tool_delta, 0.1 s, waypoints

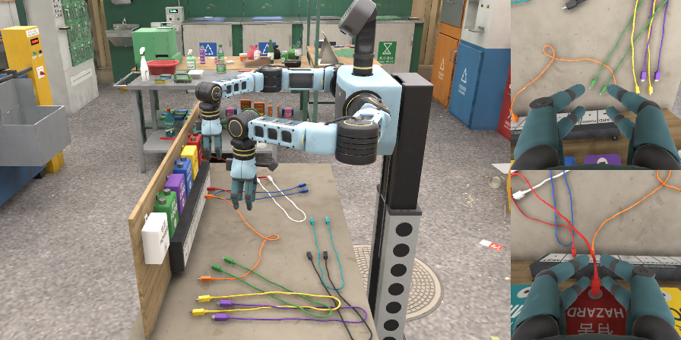R -152 589 1476, 3 100 0, -1 0 -100, 14, tips 19 -16 130, 19 13 130, -19 17 130, -19 -17 130. L -38 588 1127, -2 100 1, -16 0 -99, 30, tips 19 23 131, 19 -23 131, -19 -24 131, -19 23 131. Base. Camera 1657, -1 40 92, 100 1 0

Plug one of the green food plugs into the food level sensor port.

R513494484500500500516t500493501i500509502m500507501r500493501 L463528596500500532501i500500500m500499500r500501500 B500501500
